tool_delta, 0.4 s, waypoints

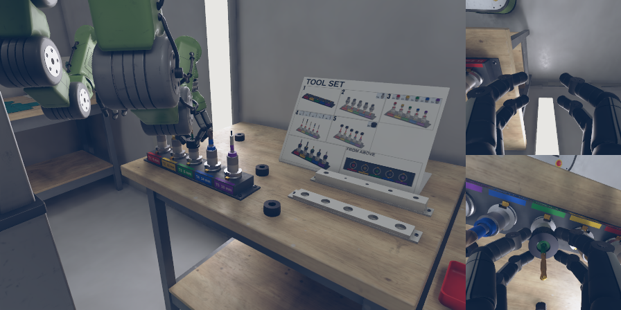R -135 310 895, 0 100 0, -92 0 39, 29, tips 19 -23 145, 18 22 145, -18 23 145, -18 -22 145. L -439 265 1089, 9 99 10, -75 0 67, 42, tips 18 29 146, 18 -29 146, -18 -29 147, -18 29 147. Base. Camera 425, -1 38 93, 100 4 0

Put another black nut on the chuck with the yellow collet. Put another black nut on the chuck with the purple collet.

R501501494500500500504t500499501i500502501m500502501r500497501 L497498496500499499501t500500500i500500500m500500500r500500500 B500500500
